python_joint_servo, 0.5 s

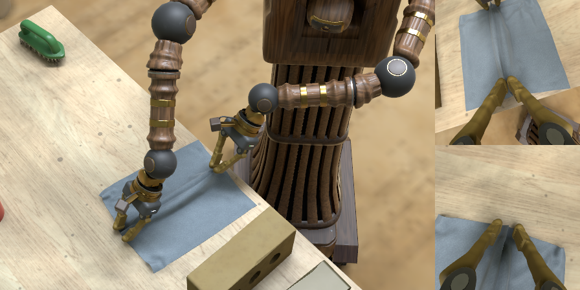R joints 109 25 11 65 -78 -31 -90, 633 -475 20, 36 -42 -83, -76 -65 0, 22. L joints 78 -15 85 70 -127 -54 44, 466 -268 53, 38 -48 -79, -79 -62 0, 1. Torso joints 460. Camera 1375 -229 1422, -58 -2 -82, -5 100 1
right.servo_j([1.895, 0.434, 0.193, 1.142, -1.362, -0.547, -1.566])
right.gripper.move(0.022)
left.servo_j([1.354, -0.265, 1.481, 1.214, -2.217, -0.942, 0.763])
left.gripper.move(0.001)
torso.move(0.460)

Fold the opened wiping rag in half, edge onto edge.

right.servo_j([1.884, 0.436, 0.197, 1.134, -1.359, -0.540, -1.578])
left.servo_j([1.354, -0.266, 1.481, 1.210, -2.216, -0.941, 0.760])
left.gripper.move(0.000)
